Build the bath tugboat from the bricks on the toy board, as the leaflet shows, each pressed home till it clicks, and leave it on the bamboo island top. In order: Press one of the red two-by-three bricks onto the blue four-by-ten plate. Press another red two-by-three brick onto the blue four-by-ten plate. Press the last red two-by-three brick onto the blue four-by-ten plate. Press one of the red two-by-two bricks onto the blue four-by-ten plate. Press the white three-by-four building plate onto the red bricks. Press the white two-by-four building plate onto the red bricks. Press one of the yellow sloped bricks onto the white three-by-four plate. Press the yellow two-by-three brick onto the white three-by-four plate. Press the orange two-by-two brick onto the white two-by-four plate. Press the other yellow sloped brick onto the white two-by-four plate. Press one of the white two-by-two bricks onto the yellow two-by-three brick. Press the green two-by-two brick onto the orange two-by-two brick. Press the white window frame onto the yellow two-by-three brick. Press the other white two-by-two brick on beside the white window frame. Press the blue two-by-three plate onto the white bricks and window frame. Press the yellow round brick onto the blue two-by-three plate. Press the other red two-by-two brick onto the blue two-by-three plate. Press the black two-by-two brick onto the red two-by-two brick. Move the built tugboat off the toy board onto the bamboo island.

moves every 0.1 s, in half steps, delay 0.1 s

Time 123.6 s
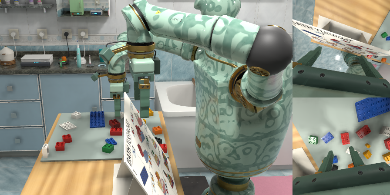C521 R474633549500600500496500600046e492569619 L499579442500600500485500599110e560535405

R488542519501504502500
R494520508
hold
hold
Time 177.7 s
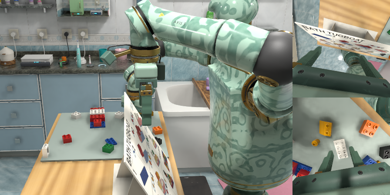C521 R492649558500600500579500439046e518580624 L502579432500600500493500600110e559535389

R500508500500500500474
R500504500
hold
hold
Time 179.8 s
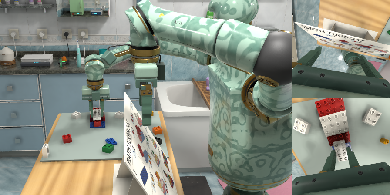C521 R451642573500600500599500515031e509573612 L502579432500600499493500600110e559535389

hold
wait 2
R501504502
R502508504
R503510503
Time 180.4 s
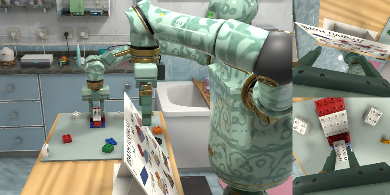C521 R451643573500600500599500515031e510574612 L501579431500600500493500600110e559535389

R503510501
R502516499
R502526499
R502530499
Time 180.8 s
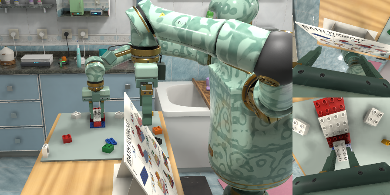C521 R451644573499600500599501514031e510574612 L502579431500600500493500600110e559535389

R503536501
hold
R501528502
hold
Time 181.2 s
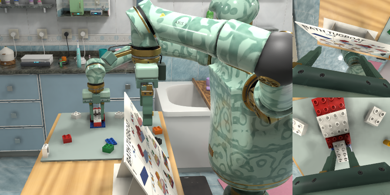C521 R451645573500600500599500515031e509575612 L502579431500600500493500600110e559535389

hold
R501512502
R501502502499500498511
R501500502
hold
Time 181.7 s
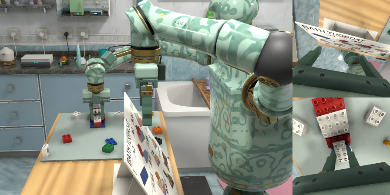C521 R451646573500600500599500515042e509575612 L501579431500600500493500600110e559535389

R502496499
R502494499
R500478500
R503462501
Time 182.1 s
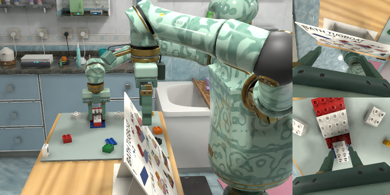C521 R451645573500600500599500515042e510574612 L502579431500600500493500600110e559535389

R518464501500496500500
R539476500500490500504
R573492503500484500500
R601502506500478500500
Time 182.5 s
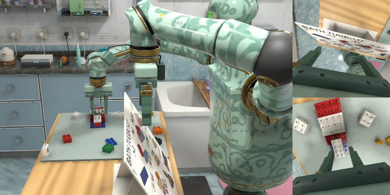C521 R457639573500600500598500520046e514571619 L501579431500600500493500600110e559535389

R617510507500474500500
R619514507499474498500
R620516504499474498500
R614516505501474497500
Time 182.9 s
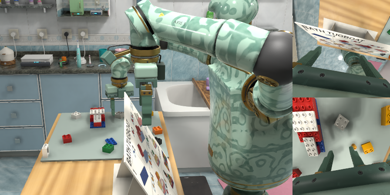C521 R481641575499600500593501537046e527571631 L502579432500600500493500600110e559535389

R589512504501480497500
R556508504499488498500
R527506501499494498500
R511504500
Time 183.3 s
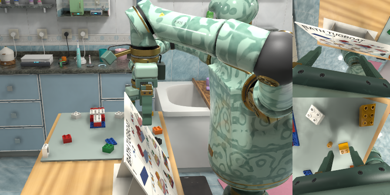C521 R497643575499600500587501549046e533573636 L502579432500600500493500600110e559535389

hold
hold
R501510502
R501522502
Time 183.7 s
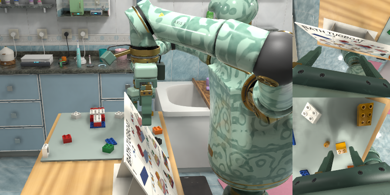C521 R498644575500600500587500549046e533573636 L502579432500600500493500600110e559535389

R501526502
R500522500
R500516500500500500500
R500508500
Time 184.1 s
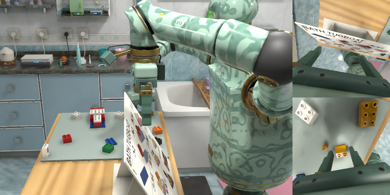C521 R498649576500600500587500549046e532575636 L502579432500600500493500600110e559535389

hold
hold
R502500499500500500474
hold
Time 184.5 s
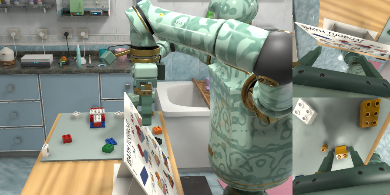C521 R498650576500600500587500549035e532575636 L502579432500600500493500600110e559535389

hold
hold
R500494500e499492498
R500468500e502480499
R498444501
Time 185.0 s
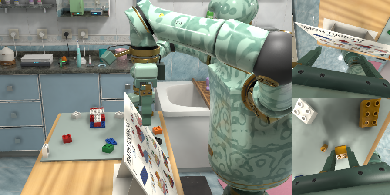C521 R498649576500600500587500549030e532573636 L501579432500600499493501600110e559535389

R486440508500504500500
R466450517500508500500
R438464532500512500500
R415476544502518499500
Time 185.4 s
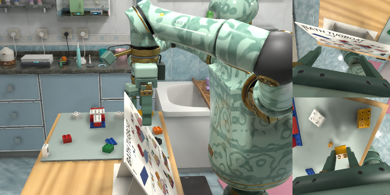C521 R493637578500600500589500546030e533569636 L502579432500600500493500600110e559535389

R402486550502520499500
R400492551501520502500
R400498551501520502500
R400504551501522502500
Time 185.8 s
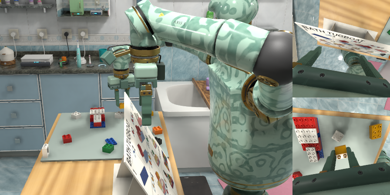C521 R472634588501600499595499532030e527569631 L501579432500600499493501600110e559535389

R400510551501522502500
R405512548503520503500
R427514539503514503500
R454516525502508504500
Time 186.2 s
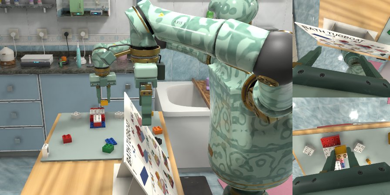C521 R451636598501600499598499518030e517571622 L501579432500600499493501600110e559535389

R479516512502504504500
R493516505
hold
hold
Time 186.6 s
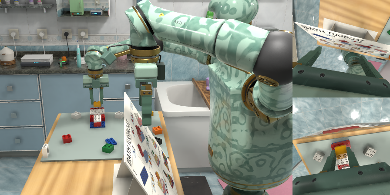C521 R447639601500600500599500515030e515572620 L502579432500600499493500600110e559535389

R502500499
hold
hold
R501504502
R501508502
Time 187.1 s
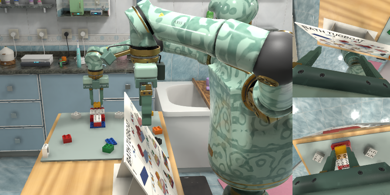C521 R447640601500600500599500515030e515573620 L501579432500600500493500600110e559535389

R500506500500502500500
R500504500
R502504499
R503506497
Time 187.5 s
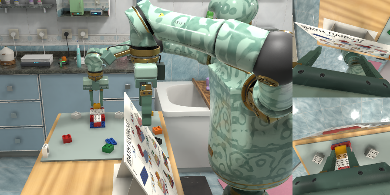C521 R447641601500600500599500514030e515573620 L501579432500600500493500600110e559535389

R501508497
R500510500
R500514500
R500522500
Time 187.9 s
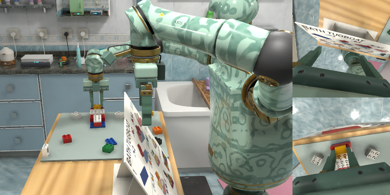C521 R447643601500600500599500514030e515574620 L502579431500600500493500600110e559535389

R500526500
R501524502
R501526502
hold
hold
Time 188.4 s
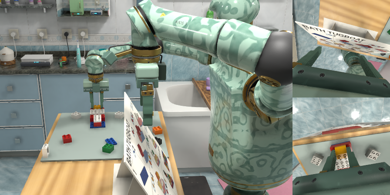C521 R447643601499600500599501514030e515575620 L502579431500600500493500600110e559535389

R501514502
R500504500500500500511
R500500500
hold
hold
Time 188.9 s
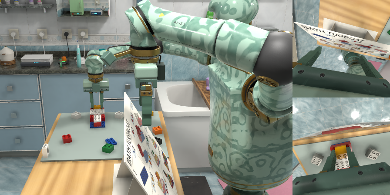C521 R447643601500600500599500514030e515574620 L502579432500600500493500600110e559535389

hold
hold
R503496501
R502474499
R503454501
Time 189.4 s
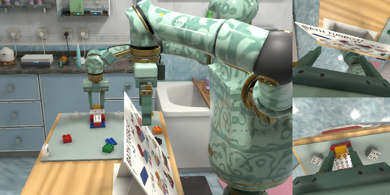C521 R447643601500600500599500514041e515573620 L501579432500600499493500600110e559535389

R518456501500498500500
R539472500499494498504
R571488502499492498500
R599500502500490500500
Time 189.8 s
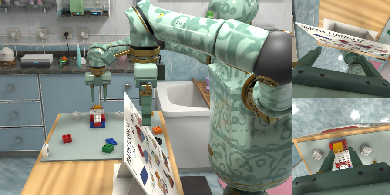C521 R453635601500600500599500517041e522570627 L501579431500600500493500600110e559535389

R615510504500488500500
R617516503499486498500
R616522501499486498500
R616524501499488498500
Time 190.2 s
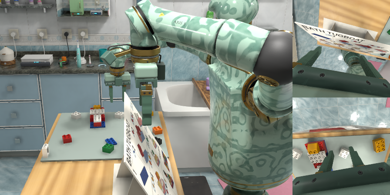C521 R477638601499600500597501526045e540572640 L502579432500600500493500600110e559535389

R617524503500488496500
R615522502500488496500
R588516501499490498500
R557512501499494498500
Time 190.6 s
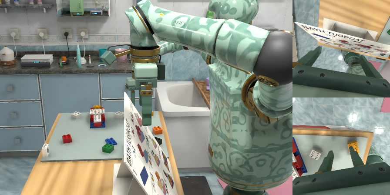C521 R501642602500600500594500534045e557577647 L502579432500600500493500600110e559535389

R527506501
hold
hold
hold
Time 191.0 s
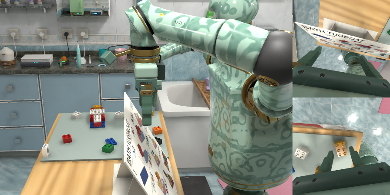C521 R505644602500600500593500536045e560577648 L501579432500600500493500600110e559535389

R501512497500498500500
R500524496
R501526497
R502520499
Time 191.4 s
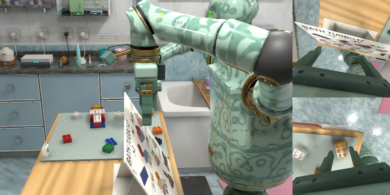C521 R505647601500600500593500537045e559578647 L502579432500600499493500600110e559535389

R502514499
R500508500500500500474
hold
hold
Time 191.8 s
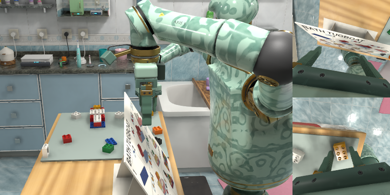C521 R505650601500600500593500537034e558578647 L502579432500600499493500600110e559535389

hold
hold
R500490500
R498478501
R483470496500502500500
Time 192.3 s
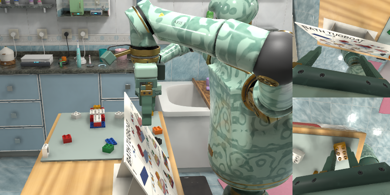C521 R505648601500600500593500537030e558578647 L501579432500600500493500600110e559535389

R464468492500504500500e469482494
R431470487500508500500e436472480
R402470482500512500500
R390472479500512500500
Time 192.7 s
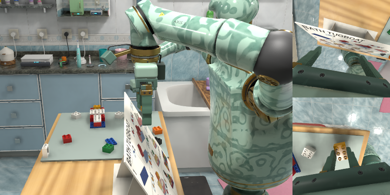C521 R494642599501600500594499533030e546573643 L502579432500600499493501600110e559534389

R387472478501512502500
R387474478501514502500
R390478479499514503500
R387482478499512503500
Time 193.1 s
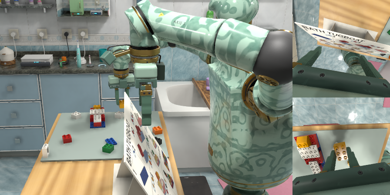C521 R470636595502600500597499523030e527569631 L502579432500600499493501600110e559534389

R393488480502512504500
R419496485502510504500
R448502492501506502500
R477510497
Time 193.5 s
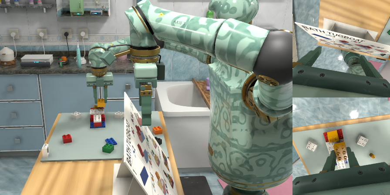C521 R450634591501600500599499515030e515569619 L501579431500600499493501600110e559534389

R493514499
hold
hold
hold
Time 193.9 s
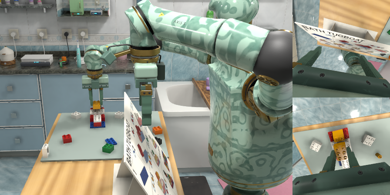C521 R448636590500600500599500515030e514570618 L501579432500600500493500600110e559534389

hold
hold
R503498501
hold
hold
R503500501
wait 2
R501502497
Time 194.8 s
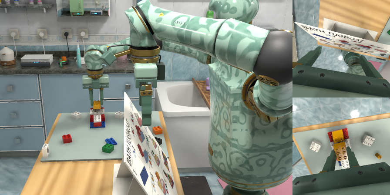C521 R449636591500600500599500515030e514570618 L501579432500600500493500600110e559534389

R501506497
R501512497
R502514499
R503512501
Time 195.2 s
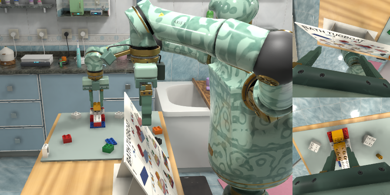C521 R449638590500600500599500515030e514571618 L501579432500600500493500600110e559534389

R501510502
R501508502
R501508502
R501514502
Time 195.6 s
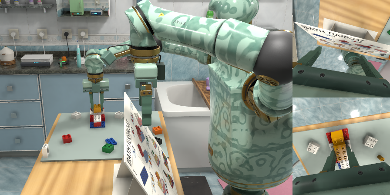C521 R449640590500600500599500515030e514572618 L502579431500600500493500600110e559534389

R503522501
R503528501
R503532501
R503534501
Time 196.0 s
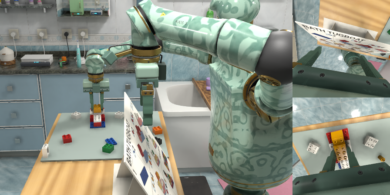C521 R449640590499600500599501515030e514573618 L502579431500600500493500600110e559534389

hold
hold
R503516501
R503502501501498497510
R503498501501498497507
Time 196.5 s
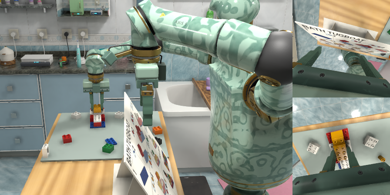C521 R449641590500600500599500515041e514573618 L501579431500600500493500600110e559535389

hold
hold
R502496499
R500498500500500500482
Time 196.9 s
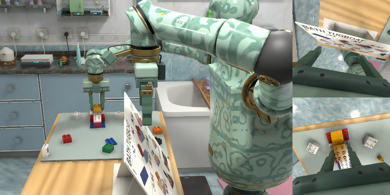C521 R449640590500600501599500516037e514572618 L502579431500600500493500600110e559534389

hold
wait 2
R500502500
R500510500
R502520499
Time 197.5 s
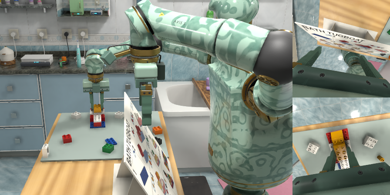C521 R449640590500600501599500515030e514572618 L502579431500600500493500600110e559534389

R503526501
R503532501499500498500
R503534501
hold
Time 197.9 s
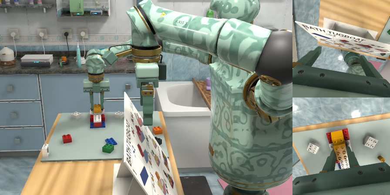C521 R449640590499600501599501515030e514573618 L502579431500600500493500600110e559534389

hold
R502518499498502496500
R501504497498504496500
R501502497
R500502496
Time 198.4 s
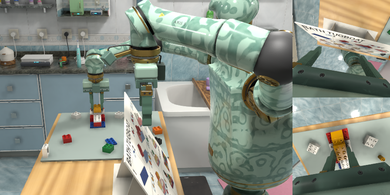C521 R449640590500600500599500514030e514572618 L501579432500600499493501600110e559535389

R499502498
R500502500
R501502502
R503500501
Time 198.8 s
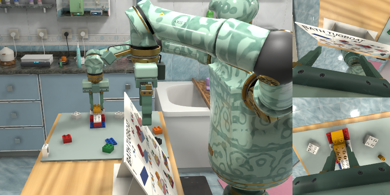C521 R448640590501600500599499514030e514573618 L502579431500600500493500600110e559534389

R504500500
R504502498
hold
R502504499
R500512500
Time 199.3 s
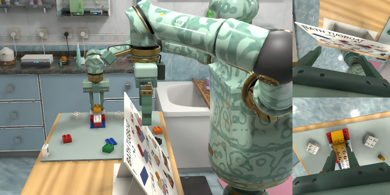C521 R449640590500600500599500514030e514573618 L502579432500600500493500600110e559534389

R500518500
R502524499
R502528499
hold
